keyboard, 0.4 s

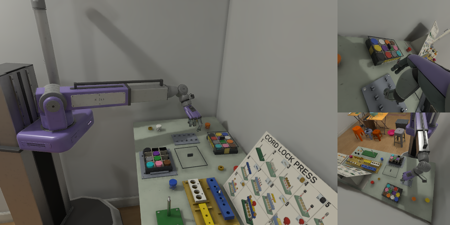R 164 657 1186, 0 100 0, 66 0 -75, 53, tips 15 13 122, 24 81 123, 6 81 123, -9 31 78, -18 32 70. Base. Camera 1539, 1 43 90, 100 -1 0

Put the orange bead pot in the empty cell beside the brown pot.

> d58 f7 w71 q16
